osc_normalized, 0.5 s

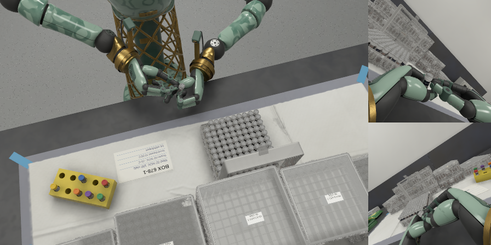R 493 -2 81, 34 92 -22, 94 -34 0, 0, tips 13 35 103, 14 44 104, 5 37 53. L 516 -26 55, 17 -98 0, -98 -17 0, 0, tips 16 -39 101, 18 -37 53, 5 -34 54. Camera 891 -72 705, -43 10 -90, 26 97 -2

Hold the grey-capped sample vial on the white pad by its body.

[-0.011, -0.029, 0.012, 0.000, 0.000, 0.000, 0.65, -0.001, -0.100, 0.012, -0.008, 0.098, 0.012, 0.000, -0.008, 0.044, 0.003, 0.005, -0.004, 0.029, -0.005, 0.014, 1.00, -0.021, -0.005, -0.004, -0.017, 0.009, -0.002, -0.002, -0.028, -0.004]
